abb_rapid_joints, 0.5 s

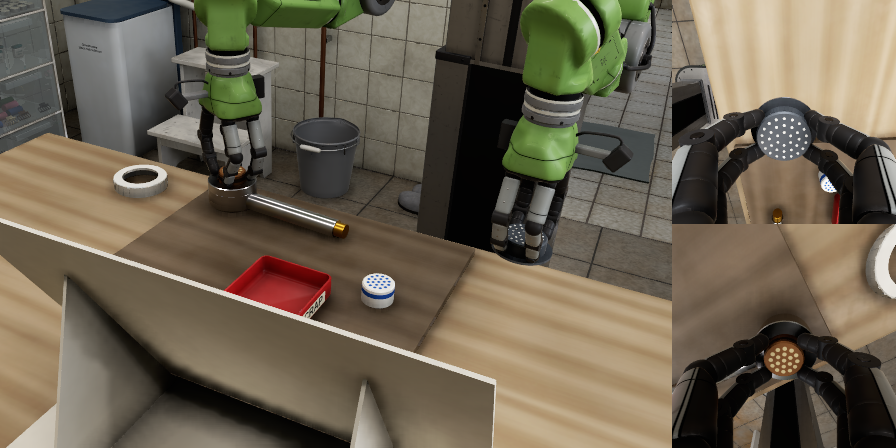R joints 8 -25 57 69 135 127 -117, 433 -244 926, 0 0 -100, -42 -91 0, 26, tips 19 -21 146, 18 21 147, -18 21 147, -18 -21 147. L joints -1 -6 25 97 113 156 -67, 442 192 963, 0 0 -100, 100 -1 0, 36, tips 19 26 146, 18 -26 146, -18 -26 146, -18 26 146. Torso joints 842. Base. Camera 1170 334 1383, -76 -41 -51, -50 87 4
T_ROB_R: MoveAbsJ [7.6,-25.3,57.4,69.4,135.1,126.7,-117.4], vmax, fine, tool0;
T_ROB_R: g_MoveTo 25.9;
T_ROB_R: Set_thumb [18.9,-21.3,146.2];
T_ROB_R: Set_index [18.4,20.6,146.6];
T_ROB_R: Set_middle [-18.4,20.8,146.6];
T_ROB_R: Set_ring [-18.4,-20.7,146.6];
T_ROB_L: MoveAbsJ [-0.8,-6.4,25.3,97.2,112.9,156.3,-66.9], vmax, fine, tool0;
T_ROB_L: g_MoveTo 35.8;
T_ROB_L: Set_thumb [18.8,25.9,146.1];
T_ROB_L: Set_index [18.4,-25.9,146.0];
T_ROB_L: Set_middle [-18.4,-25.6,145.9];
T_ROB_L: Set_ring [-18.4,26.1,146.0];
Set_torso [841.9];
Set_base [0.0,0.0,0.0];

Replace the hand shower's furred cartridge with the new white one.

T_ROB_R: MoveAbsJ [7.7,-25.9,58.9,69.6,134.1,128.4,-118.6], vmax, fine, tool0;
T_ROB_R: g_MoveTo 2.3;
T_ROB_R: Set_thumb [18.9,-7.0,141.1];
T_ROB_R: Set_index [18.4,0.5,139.1];
T_ROB_R: Set_middle [-18.4,0.7,139.2];
T_ROB_R: Set_ring [-18.4,0.2,138.3];
T_ROB_L: g_MoveTo 20.7;
T_ROB_L: Set_thumb [18.0,18.4,144.0];
T_ROB_L: Set_index [19.4,-14.8,143.0];
T_ROB_L: Set_middle [-17.4,-14.4,142.8];
T_ROB_L: Set_ring [-17.4,14.8,143.0];
